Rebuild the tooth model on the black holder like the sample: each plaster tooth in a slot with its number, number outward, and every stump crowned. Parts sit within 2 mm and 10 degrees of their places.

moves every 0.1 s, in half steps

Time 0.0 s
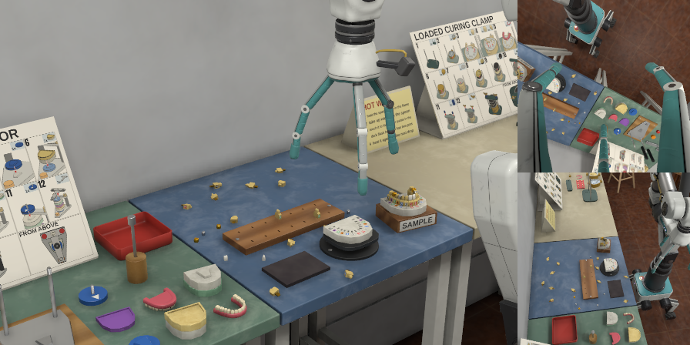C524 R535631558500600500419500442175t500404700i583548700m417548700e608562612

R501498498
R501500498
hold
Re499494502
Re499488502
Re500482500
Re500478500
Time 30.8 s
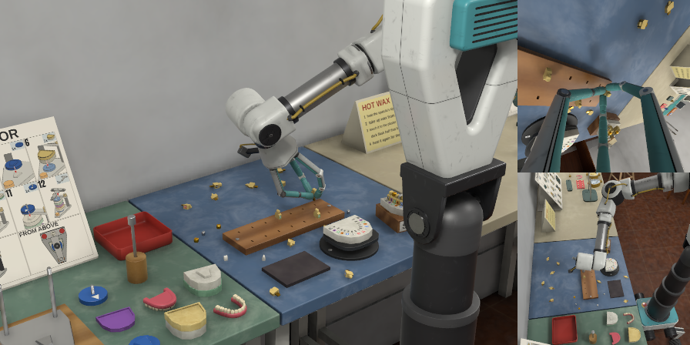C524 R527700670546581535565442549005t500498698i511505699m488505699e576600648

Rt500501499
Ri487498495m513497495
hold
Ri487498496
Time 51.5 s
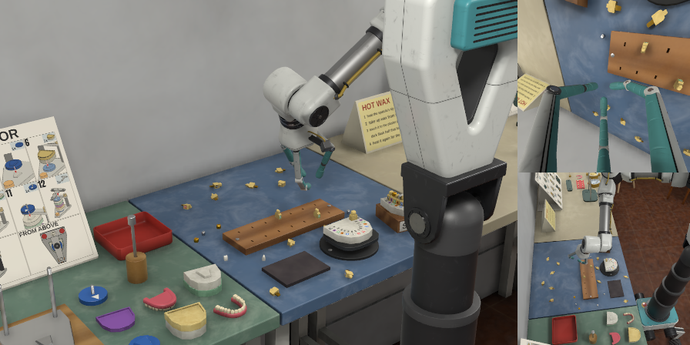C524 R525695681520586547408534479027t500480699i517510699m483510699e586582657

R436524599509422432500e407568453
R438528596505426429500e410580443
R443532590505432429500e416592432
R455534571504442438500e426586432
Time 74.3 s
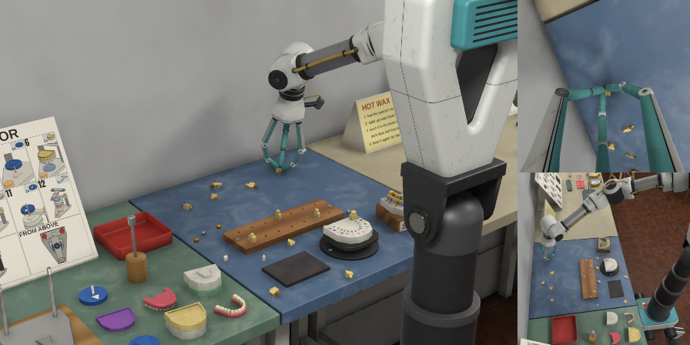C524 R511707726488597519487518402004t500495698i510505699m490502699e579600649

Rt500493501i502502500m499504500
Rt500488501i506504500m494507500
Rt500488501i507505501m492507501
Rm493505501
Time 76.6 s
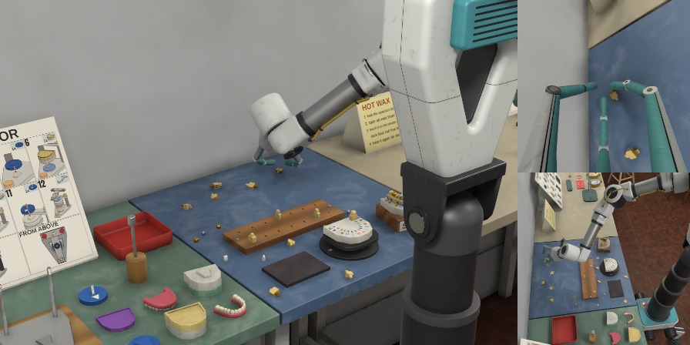C524 R511703726509567574492574433027t500480699i517510700m482510699e579606647

R496508492501514498500
R490520487501530498500
R485526484500538500500
R488522483500538500500
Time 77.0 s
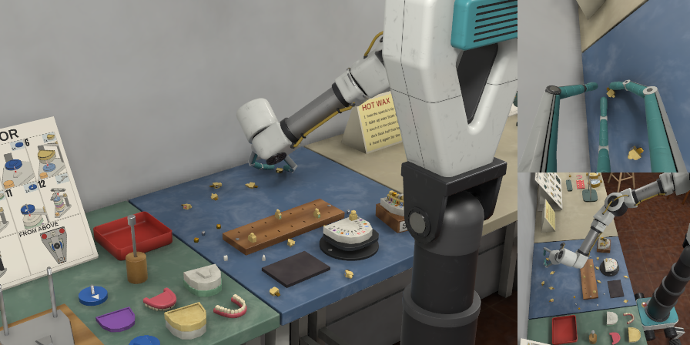C524 R510706725520567571482574435027t500480699i517510700m482510699e570610640

R494516485500526500500
R498510489
R502506494500506500500m501501500
Ri500503500
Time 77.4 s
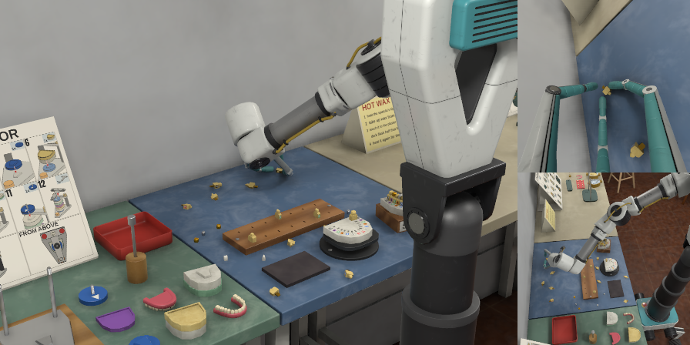C524 R510708724526567569476574437026t500480699i517507699m482507699e561614632

Rm501503501
Ri500504501m501504501
Ri500505501m500505501
Rt500503500i498503501m503503501
R502502497500500500500t500505500i496501501m504501501
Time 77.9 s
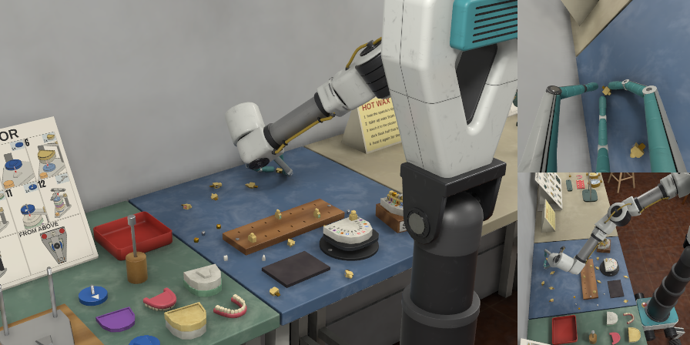C524 R510708724526567569476574437023t500482699i516507699m484507699e560615631

Rt500505500i496500501m505500501
Rt500505500i495500500m505500500
Rt500505500i495500500m505499500
Rt500505500i499502500m501502500
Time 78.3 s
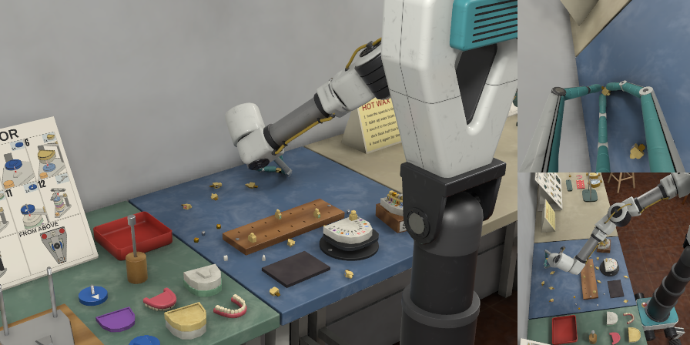C524 R510708724526567569476574437012t500489699i513505699m488504700e560615631

Rt500505500
Rt500505500
Rt500505500
Rt500501500i499502500m502502500
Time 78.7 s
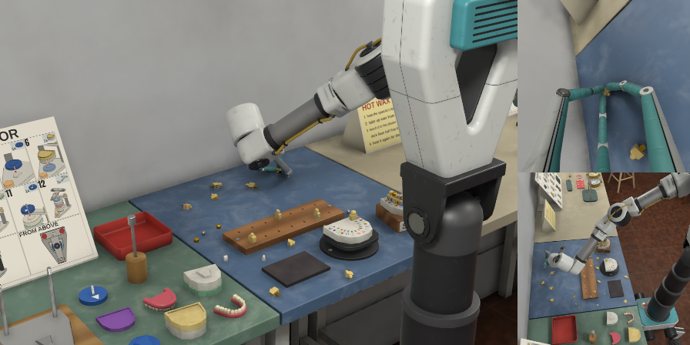C524 R510708724527567569476574438008t500495699i513505699m487505699e560615631

Rt500503498i494499498m507499498
Rt500506497i488496497m512496496
Rt500506497i488496496m512496496
Rm512496496
Rt500503499
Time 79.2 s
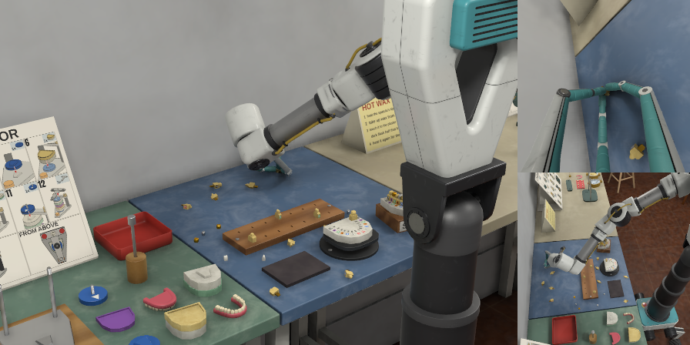C524 R510708724526567569476574437003t500499697i511503698m488503699e560615631

R501498496
Ri491501498m512497496
hold
hold
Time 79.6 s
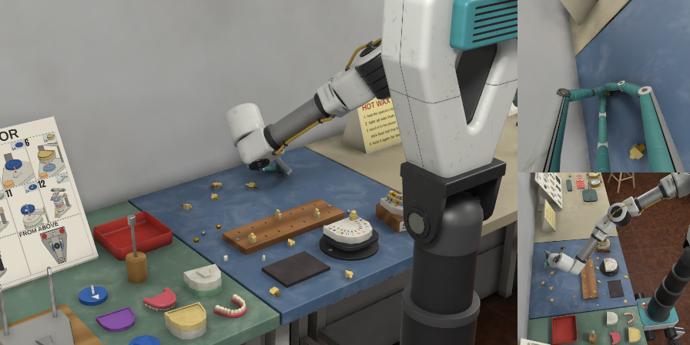C524 R510708724526567569476574437002t500499697i510502698m489503699e560615631

R501496496i490501498m512496496
R501492496
R501486496
R502482497
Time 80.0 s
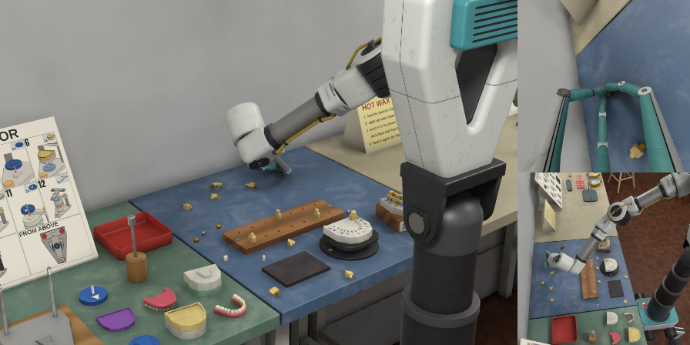C524 R510708724526567569476574437002t500499697i510503699m490503699e561614632

R501480498
R501480498i491496496m510498496
hold
Rm509500497
